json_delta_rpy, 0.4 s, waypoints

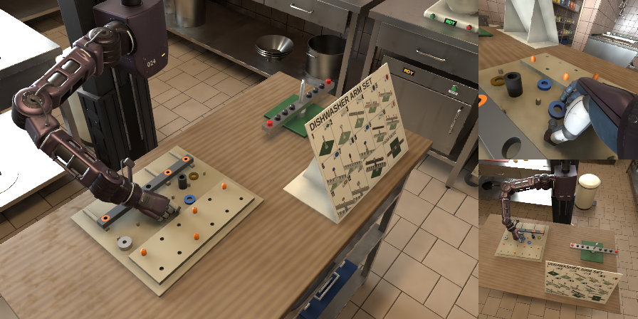R 431 -378 7, -4 50 -87, 99 12 3, 26, tips 14 12 90, 13 65 91, 5 36 62, -8 34 56, -18 33 50. Base. Camera 987 -953 913, -36 64 -68, 86 51 1

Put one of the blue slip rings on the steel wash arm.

{"arm": {"position": {"x": 0.0, "y": 0.9, "z": -1.3}, "rotation": {"roll": 0.0, "pitch": 0.0, "yaw": 0.1}, "grip": 0.21, "thumb": {"thumb_x": 0.1, "thumb_y": 4.1, "thumb_z": 0.0}, "index": {"index_x": 0.5, "index_y": -8.0, "index_z": 0.0}, "middle": {"middle_x": 0.0, "middle_y": 0.0, "middle_z": 0.6}, "ring": {"ring_x": 0.0, "ring_y": 0.0, "ring_z": 0.1}, "little": {"little_x": 0.3, "little_y": 0.0, "little_z": 0.1}}, "base": {"forward": 0.0, "left": 0.1, "turn_left": 0.0}}
